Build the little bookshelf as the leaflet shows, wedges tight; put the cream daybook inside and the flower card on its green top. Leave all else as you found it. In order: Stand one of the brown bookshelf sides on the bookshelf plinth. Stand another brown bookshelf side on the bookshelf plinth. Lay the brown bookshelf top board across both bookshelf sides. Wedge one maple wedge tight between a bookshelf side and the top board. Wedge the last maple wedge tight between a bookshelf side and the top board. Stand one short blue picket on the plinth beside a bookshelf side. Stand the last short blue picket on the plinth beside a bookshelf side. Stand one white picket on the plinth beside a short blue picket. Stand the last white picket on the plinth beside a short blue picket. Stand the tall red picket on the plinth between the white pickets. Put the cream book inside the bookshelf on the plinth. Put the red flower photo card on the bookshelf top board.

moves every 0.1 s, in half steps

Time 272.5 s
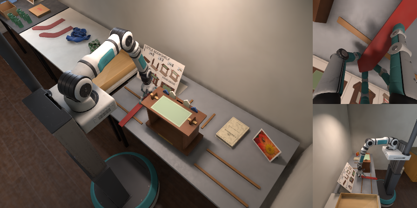C552 R457821522500600500453500588040t500471646i598468641m517525647r486520645l406470643e438663490

R482404480
R477400474
R473400467m495488495r502497498l502501501
R469404463498500502500
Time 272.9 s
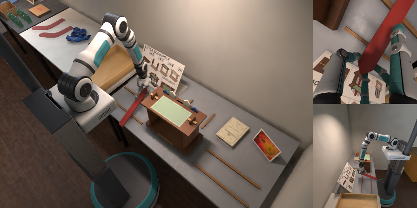C552 R452800517501600501453500588038t500472646i598468641m517526647r487517644l409470644e435641487

R463408459496500504500m495486495r501500500l502501501
R457412455494500506500t500510496m496487495r501499499
R453416449494500506500
R449422445492500506500
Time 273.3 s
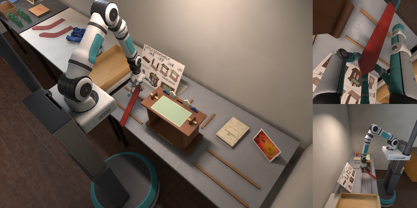C552 R443781508498600498453501588037t500472646i598468641m518526647r488516643l410471645e429621480

R447428441492500508500
R443434437494500508500
R439442433494500506500
R439452435494500506500
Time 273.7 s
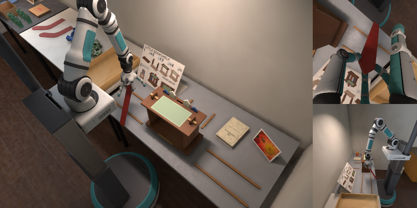C552 R430766494494600493453503588036t500472646i598468641m518525647r489516642l410471645e421606471

R441460439494500508500
R449470445494500506500
R461478453494500506500m494487494r501499500l501500500
R471486465
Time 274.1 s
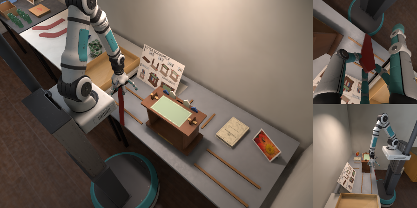C552 R419759483490599489453505588035t500473646i598468641m518525647r489516642l411471645e415599465

R482492478
R490496488498500502500
hold
hold
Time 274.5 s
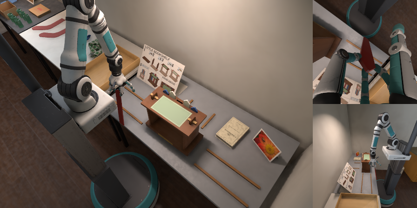C552 R416758480489599488453505588034t500473646i598468641m517525646r489515642l411471645e414598464

hold
hold
R500496496
R502490496
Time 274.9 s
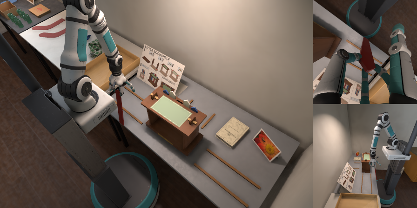C552 R416758480488599488453505588034t500473645i598468641m517524646r489515642l411471645e414598464

R502486498
R506480500500504500500
R510470502500508500500
R520460502500514498500
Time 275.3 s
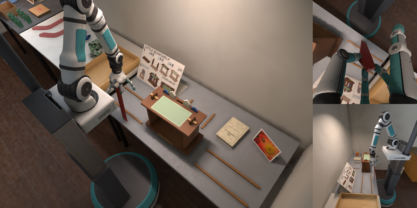C552 R418753481488599488457505590034t500473645i598468641m517524646r489515642l411471645e413595460

R528450505498520498500
R536440507498528498500
R544432511498534498500
R550426511498540496500
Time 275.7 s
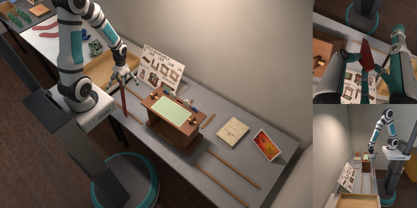C552 R426739483487599490479507597034t500473645i598468641m517524646r489515642l411471645e412588448

R556422509498544496500
R558416505498546496500
R556412501496548496500
R554410497496548496500
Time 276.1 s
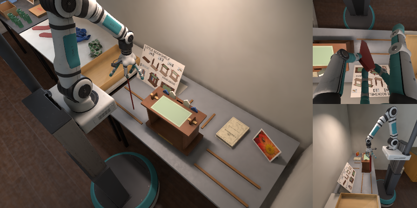C552 R439721485487599493515509598034t500473645i598468641m517524646r489515642l411471645e408583435

R552408493498548496500
R550406487498548496500
R548406481496548496500
R546410477496546498500
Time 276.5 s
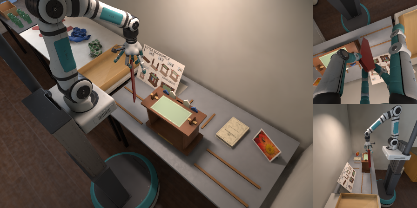C552 R450700482488599496550510586034t500473645i598468641m517524646r489515642l411471645e402580423

R547414475496548498500
R545420473496548496500
R545426469496548496500
R545434467496548496500
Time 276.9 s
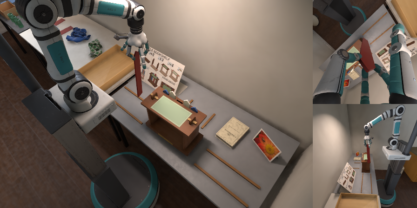C552 R460683476490599498578510562034t500473645i598468641m517524646r489515642l411471645e397579416

R545442467496550498500
R543452467496550498500
R543460467496548496500
R543468469496548496500
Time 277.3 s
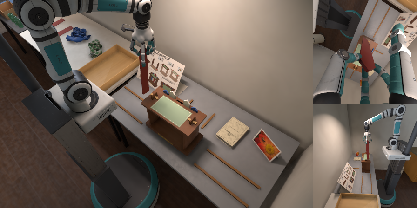C552 R469673469491600499596509528034t500473645i598468641m517524646r489515642l411471645e395579414

R543474469498550496500
R545482471498550496500m494488495
R545490473496548498500
R545496475496548498500
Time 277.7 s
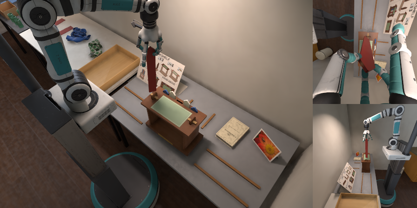C552 R479670463493600500599507490033t500473645i598468641m517524646r489515642l411471645e398579415

R546500477496550496500
R546504479498550496500
R546508479498548496500
R548514481498548496500
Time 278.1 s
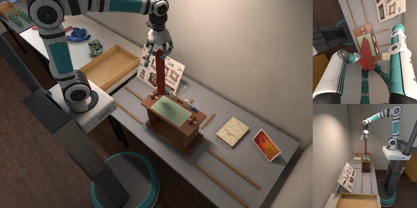C552 R490672459495600500588504453033t500473645i598468641m517524646r489515642l411471645e403580418

R550518483498548496500
R548522485498548496500
R546526487498544496500
R542526489498540496500
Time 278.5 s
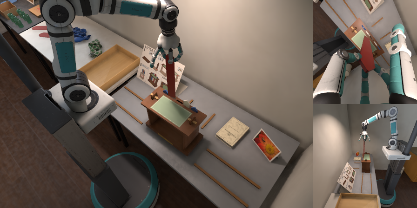C552 R500677456497600500567501425033t500473645i598468641m517524646r489515642l411471645e411581420

R536526491498534496500
R528522495498526496500
R520520494500520498500
R512516494500514498500
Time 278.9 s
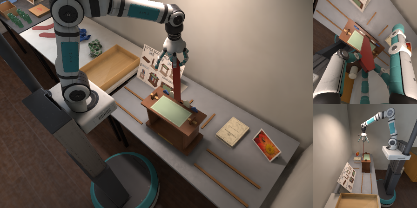C552 R507683455499600499551500414033t500473645i598468641m517524646r489515642l411471645e418583422

R506512496
R502506498500502498500
R500502498
hold
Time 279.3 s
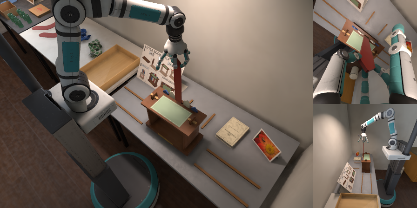C552 R508684455500600499549499413033t500473645i598468641m517524646r489515642l411471645e419583423

hold
hold
hold
hold
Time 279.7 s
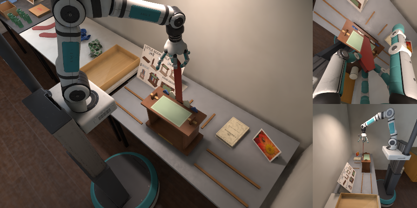C552 R508684455500600499549499413033t500473645i598468641m517524646r489515642l411471645e419583423

R496498498
hold
hold
hold
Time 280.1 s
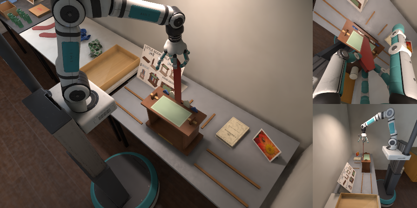C552 R507684455500600499550499413033t500473645i598468641m517524646r489515642l411471645e419583423

R502500498
R504500500502502502500
R506500502
R506502502
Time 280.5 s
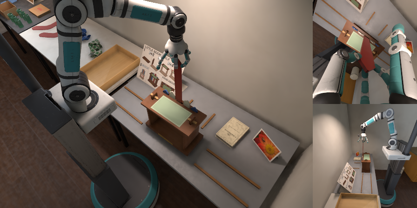C552 R509685456499600500549500413033t500473645i598468641m517524646r489515642l411471645e420584423

R506502502
R506500502
R504502500
R502504500500502500500
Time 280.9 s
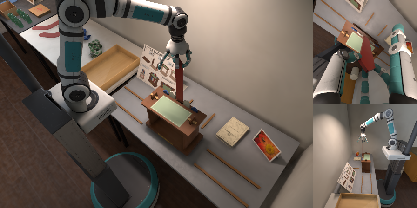C552 R510686457499600500549500413033t500473645i598468641m517524646r489515642l411471645e422585424

R500506498
R498506498
R498508498
R498508498
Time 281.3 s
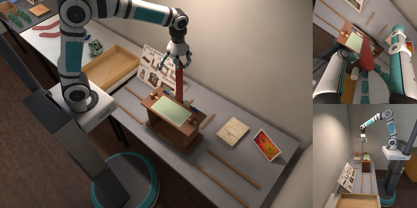C552 R510688457499600499548500412033t500473645i598468641m517524646r489515642l411471645e423585424

R498508496
R498506496
hold
hold
hold
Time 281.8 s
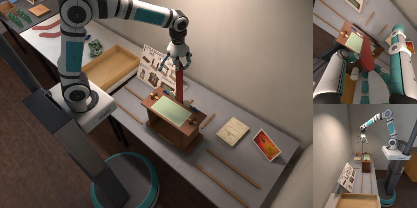C552 R510689457499600499548500412034t500473646i598468641m517525646r489515642l411471645e424585424

R498502500
R500506504502498498500
R502514504
R502522502500498498500t500510496m496486495
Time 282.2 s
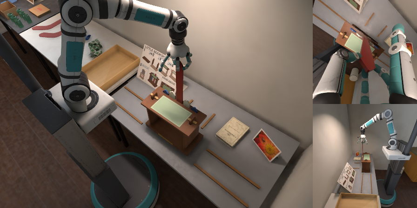C552 R511691458499600500549500413035t500472646i598468641m517526646r489515642l411471645e424585425

R500534502
R498544500502500498500
R498556498
R498568496
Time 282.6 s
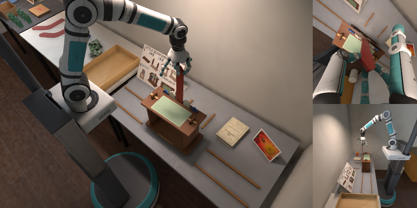C552 R511701458500600501549500413036t500472646i598468641m518526647r489515642l411471645e428587426

R500578498
R498584498
R498586498
R498582498
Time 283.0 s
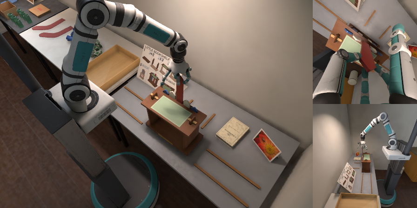C552 R511720458500600501549500413036t500472646i598468641m518526647r489515642l411471645e437592430

R498570496
R496554496
R496534498
R498518498
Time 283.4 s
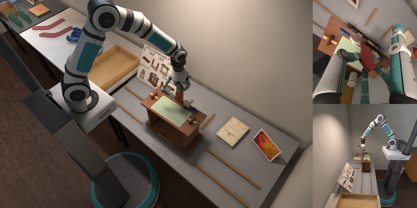C552 R511733458500600501549500413036t500472646i598468641m518526647r489515642l411471645e444597432

R498506498
hold
hold
hold
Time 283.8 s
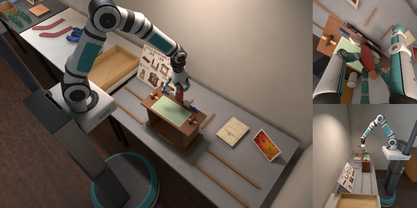C552 R511734458501600501549500413036t500472646i598468641m518526647r489515642l411471645e444597432

R498502500498500500500
R498510502498500498500
R496522502
R496532500
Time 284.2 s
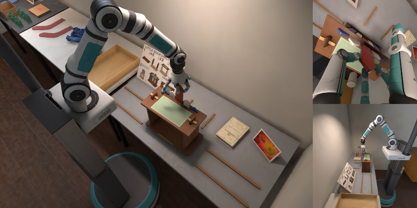C552 R510737459501600500549499413036t500472646i598468641m518526647r489515642l411471645e445599433

R498538498
R498538498m494485494
R498528498500500498500
R498518498
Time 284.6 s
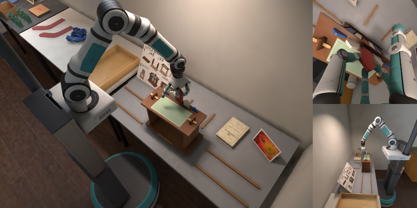C552 R510745459502600500549499413036t500472646i598468641m518526647r489515642l411471645e450602435

R498508498
hold
hold
hold
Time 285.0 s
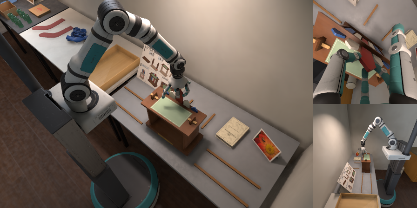C552 R510746458502600500549499413036t500472646i598468641m518526647r489515642l411471645e450603435

R496498498500500498500
hold
hold
hold
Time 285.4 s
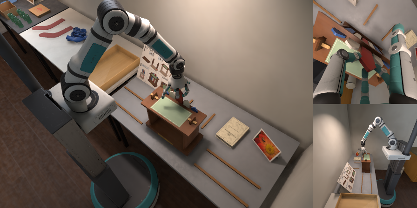C552 R510746458503600499549498413036t500472646i598468641m518526647r489515642l411471645e450603435

hold
hold
hold
R500496500
hold
